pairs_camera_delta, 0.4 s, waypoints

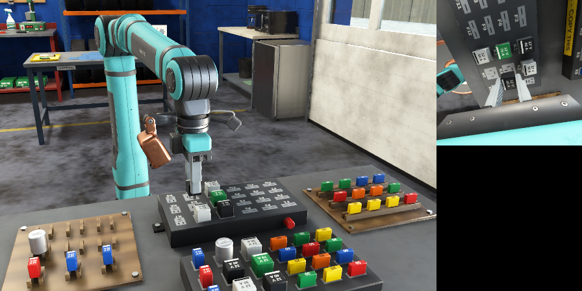R -52 81 832, -1 94 35, 30 34 -89, 27. Camera 460, 0 -93 -36

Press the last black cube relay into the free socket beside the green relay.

position x=+5 y=+18 z=+8 rotation rx=+0.1 ry=+0.2 rz=-0.3 grip=-27
